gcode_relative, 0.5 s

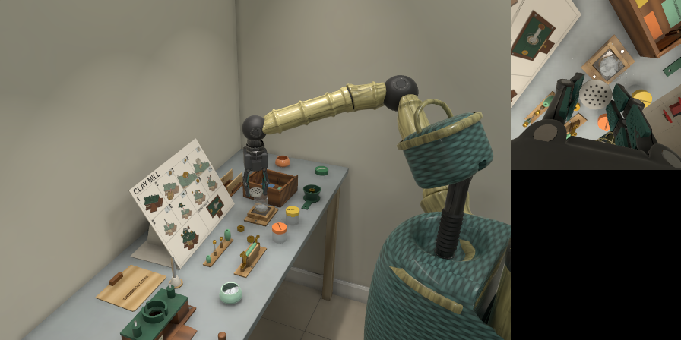R 757 -183 143, 0 1 -100, -71 -71 -1, 49. Camera -162 896 956, 58 -67 -46, -77 -64 -2

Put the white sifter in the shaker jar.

G91 G1 X9.3 Y-36.3 Z-22.6 A0.0 B0.0 C0.0 S40.3
